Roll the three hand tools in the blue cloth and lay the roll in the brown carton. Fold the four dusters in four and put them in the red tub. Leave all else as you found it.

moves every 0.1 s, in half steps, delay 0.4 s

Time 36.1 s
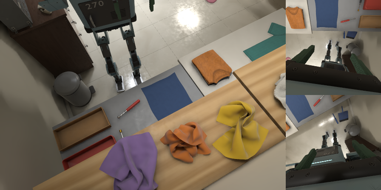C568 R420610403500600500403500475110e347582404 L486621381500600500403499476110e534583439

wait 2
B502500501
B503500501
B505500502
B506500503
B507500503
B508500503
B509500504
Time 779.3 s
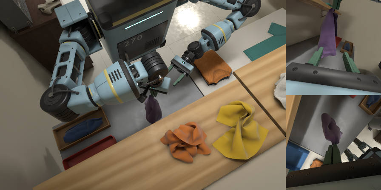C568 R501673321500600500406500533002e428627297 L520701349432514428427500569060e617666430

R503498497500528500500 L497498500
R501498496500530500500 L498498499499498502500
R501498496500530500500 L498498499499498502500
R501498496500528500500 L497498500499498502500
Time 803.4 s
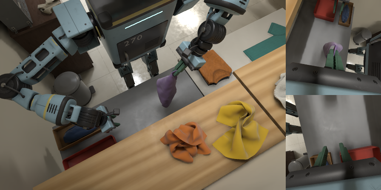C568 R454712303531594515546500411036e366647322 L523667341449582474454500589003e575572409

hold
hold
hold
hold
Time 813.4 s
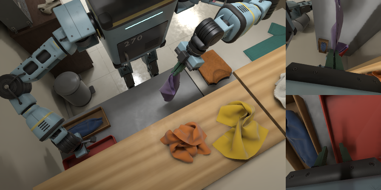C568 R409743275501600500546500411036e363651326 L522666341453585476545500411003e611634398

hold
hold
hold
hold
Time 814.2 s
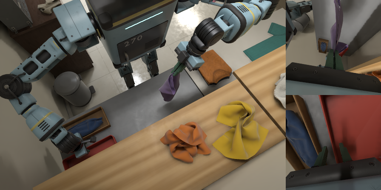C568 R409743275501600500546500411036e363651326 L522666341453585476545500411003e611634398

hold
hold
hold
hold
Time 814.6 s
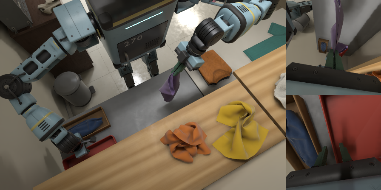C568 R409743275501600500546500411036e363651326 L522666341453585476545500411003e611634398

hold
hold
R500536500e513506487
R500566500
R500548500
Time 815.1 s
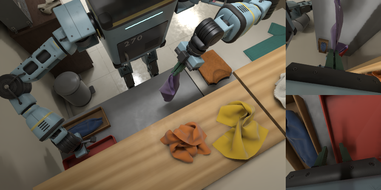C568 R409743275501600500546500411036e363651326 L522666341453585476545500411003e611634398

R499518502
hold
hold
hold
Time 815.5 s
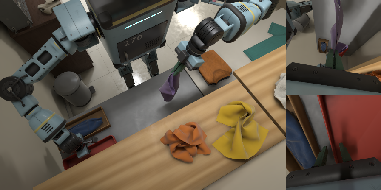C568 R409750275501600500546500411036e366652323 L522666341453585476545500411003e611633398

hold
hold
R500500500500500500495
hold
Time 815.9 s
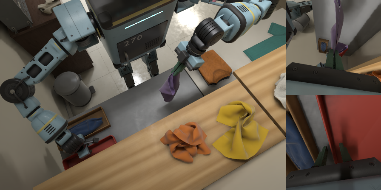C568 R409752275501600500546500411036e366653323 L522666341453585476545500411003e611633398

R500500500500500500495
R500500500500500500495
R500500500500500500495
R500500500500500500495
R500500500500500500495
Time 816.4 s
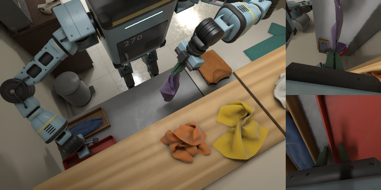C568 R409752275501600500546500411028e366653323 L522666341453585476545500411003e611633398

R500500500500500500495
R500500500500500500495
R500500500500500500495
R500500500500500500496
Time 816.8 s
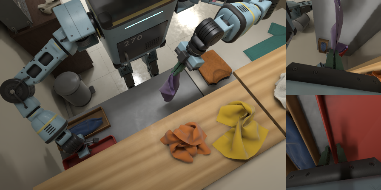C568 R409752275501600500546500411021e366653323 L522666341453585476545500411003e611633398

R500500500500500500497
R500500500500500500497
hold
R500500500500500500497
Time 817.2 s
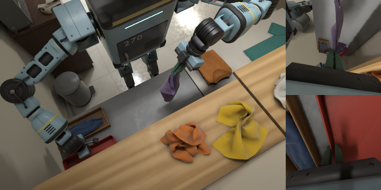C568 R409752275501600500546500411011e366653323 L522666341453585476545500411003e611633398

hold
hold
R500500500500500500505
hold
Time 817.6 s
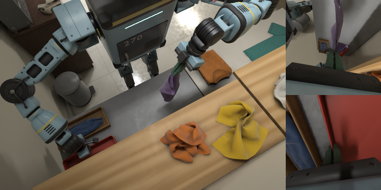C568 R409752275501600500546500411004e366653323 L522666341453585476545500411003e611633398

hold
hold
hold
R525500513
R552500525
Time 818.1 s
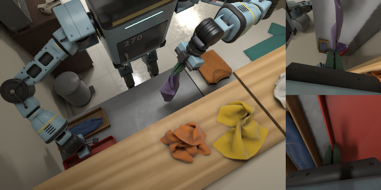C568 R409752275501600500546500411003e366653323 L522666341453585476545500411003e611633398

R562500531
R561500530
R561500530
R560500532
R560500532
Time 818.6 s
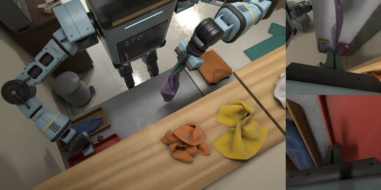C568 R414752278500600500546500411003e367654322 L522666341453585476545500411003e611633398

R561500530e525508479
R562500531
R561500530
R561500530
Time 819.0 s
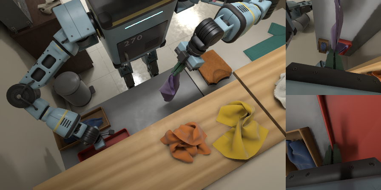C568 R429752285500600500545500411003e371657319 L522666341453585476545500411003e611633398

R560500532
R560500532
R561500530
R561500530
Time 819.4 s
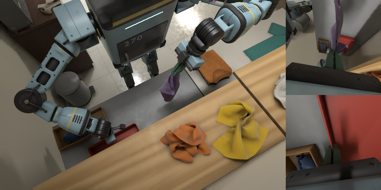C568 R442752292500600500545500411003e377659315 L522666341453585476545500411003e611634398

R561500530e545514480
R561500530e548512480
R561500530
R560500532
